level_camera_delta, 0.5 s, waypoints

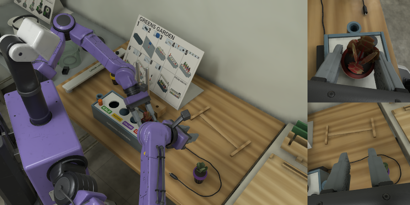R 120 869 669, 60 62 51, 64 1 -77, 32. L -32 1011 840, 41 67 -63, -84 0 -54, 53. Base. Camera 1133, 0 73 68, 100 0 0

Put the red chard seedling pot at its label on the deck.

R500500500 L499523500500500500497 B499500500
